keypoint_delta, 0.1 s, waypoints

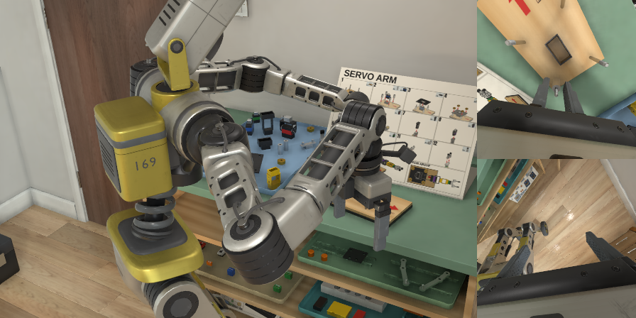R 182 627 911, 0 100 0, 44 0 -90, 110. L 267 828 1444, 0 100 0, -100 0 4, 28. Base. Camera 876, -3 46 89, 100 6 0

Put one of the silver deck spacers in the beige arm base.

R500500501 L500498500500500500500500500 B500500500
